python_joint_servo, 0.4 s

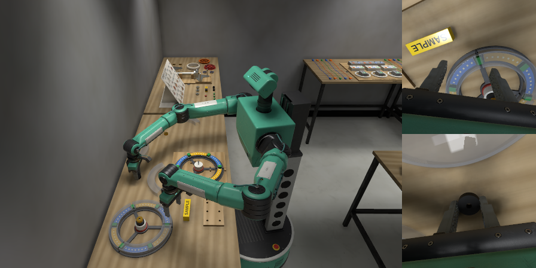R joints 86 4 -95 46 -89 83 -123, 761 -24 16, 0 -1 -100, 26 96 -1, 36. L joints 114 56 -116 103 -78 81 1, 578 338 128, 0 0 -100, 66 75 0, 73. Torso joints 588. Base. Camera 577 1145 1104, -13 -80 -58, -99 17 -1
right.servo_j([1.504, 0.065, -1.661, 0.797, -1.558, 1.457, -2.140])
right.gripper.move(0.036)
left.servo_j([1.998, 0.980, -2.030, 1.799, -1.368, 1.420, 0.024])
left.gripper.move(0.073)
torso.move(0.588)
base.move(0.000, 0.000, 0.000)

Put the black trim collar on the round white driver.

right.servo_j([1.560, 0.083, -1.641, 0.840, -1.537, 1.512, -2.135])
right.gripper.move(0.000)
left.servo_j([1.999, 0.980, -2.030, 1.800, -1.369, 1.420, 0.025])
